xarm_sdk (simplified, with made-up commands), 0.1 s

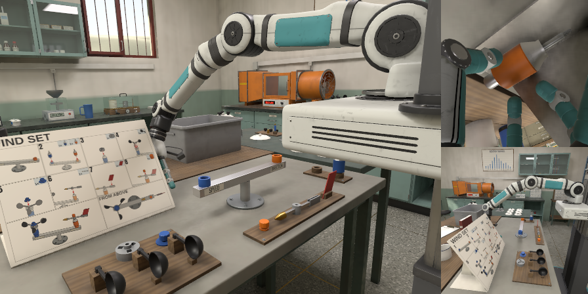R 727 248 58, -9 44 -89, -8 89 45, 51, tips 0 -34 146, 113 -37 129, 20 27 146, -20 27 146, -112 -37 130. Base. Camera -165 608 380, 77 -60 -22, -62 -78 -3
arm.set_servo_cartesian([727.0, 248.3, 57.7, 153.3, -2.6, -173.5])
arm.set_gripper_position(276)
arm.move_thumb(0.0, -33.5, 146.3)
arm.move_index(112.6, -36.7, 129.4)
arm.move_middle(19.7, 27.2, 146.2)
arm.move_ring(-19.9, 27.5, 146.2)
arm.move_little(-111.6, -36.6, 130.3)
base.move(0.0, 0.0, 0.0)

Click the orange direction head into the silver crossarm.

arm.set_servo_cartesian([726.0, 254.1, 50.5, 152.2, -2.7, -174.0])
arm.set_gripper_position(277)
arm.move_thumb(0.0, -33.6, 146.3)
arm.move_index(112.9, -36.9, 129.2)
arm.move_middle(19.3, 26.7, 146.0)
arm.move_ring(-19.6, 26.7, 146.0)
arm.move_little(-113.7, -37.3, 128.1)
base.move(-0.1, 0.0, 0.0)
